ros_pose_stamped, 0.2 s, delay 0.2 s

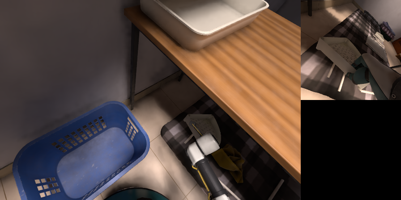R 408 -455 270, -3 5 -100, 32 -95 -6, 0, tips 16 42 124, 19 55 126, 3 50 124, -12 46 121, -28 50 110. Base. Head -16 31. Camera 315 -29 1020, 46 -24 -85, -25 -96 14
pose: {position: {x: 0.4082, y: -0.4553, z: 0.2703}, orientation: {x: -0.986, y: -0.163, z: 0.011, w: 0.028}}
gripper: {position: 0.0000}
thumb: {thumb_x: 0.0160, thumb_y: 0.0418, thumb_z: 0.1235}
index: {index_x: 0.0191, index_y: 0.0548, index_z: 0.1257}
middle: {middle_x: 0.0028, middle_y: 0.0503, middle_z: 0.1243}
ring: {ring_x: -0.0122, ring_y: 0.0464, ring_z: 0.1210}
little: {little_x: -0.0275, little_y: 0.0497, little_z: 0.1096}
base: {forward: 0.0000, left: 0.0000, turn_left: 0.000}
head: {pan: -0.288, tilt: 0.534}

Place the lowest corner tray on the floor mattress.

pose: {position: {x: 0.3933, y: -0.4259, z: 0.2704}, orientation: {x: -0.986, y: -0.163, z: 0.010, w: 0.027}}
thumb: {thumb_x: 0.0204, thumb_y: 0.0725, thumb_z: 0.1074}
index: {index_x: 0.0197, index_y: 0.0332, index_z: 0.1155}
middle: {middle_x: 0.0050, middle_y: 0.0428, middle_z: 0.1200}
ring: {ring_x: -0.0116, ring_y: 0.0439, ring_z: 0.1195}
little: {little_x: -0.0276, little_y: 0.0496, little_z: 0.1096}
base: {forward: -0.0001, left: 0.0001, turn_left: 0.000}
